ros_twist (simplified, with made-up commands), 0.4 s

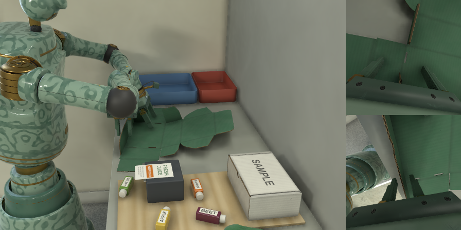R 380 -35 52, 1 1 -100, 98 -18 0, 34. L 497 137 18, 41 -8 -91, -18 -98 0, 100. Base. Camera 438 -1324 714, 9 90 -42, 99 -11 -1

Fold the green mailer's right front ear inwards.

right_twist: {linear: {x: -0.002, y: -0.051, z: -0.008}, angular: {x: 0.05, y: -0.01, z: 0.00}}
right_gripper: {position: 0.034}
left_twist: {linear: {x: 0.000, y: 0.000, z: 0.000}, angular: {x: 0.00, y: 0.00, z: 0.00}}
left_gripper: {position: 0.100}
cmd_vel: {linear: {x: 0.000, y: 0.000}, angular: {z: 0.000}}
